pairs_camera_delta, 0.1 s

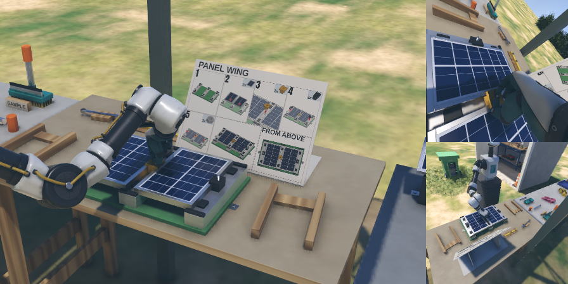R -158 58 1469, -2 88 47, -33 -45 83, 2, tips 17 35 107, 18 60 109, 7 44 74, -10 40 66, -22 39 60. Base. Camera 811, 2 -88 -47

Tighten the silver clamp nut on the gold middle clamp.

position x=+0 y=+1 z=+0 rotation rx=-0.1 ry=+0.1 rz=+0.2 grip=-2 thumb thumb_x=+1 thumb_y=+1 thumb_z=-2 index index_x=+1 index_y=-5 index_z=-2 middle middle_x=+0 middle_y=+0 middle_z=-2 ring ring_x=+0 ring_y=+0 ring_z=-2 little little_x=+1 little_y=+0 little_z=-2 | base forward=+0 left=+0 turn_left=+0.0
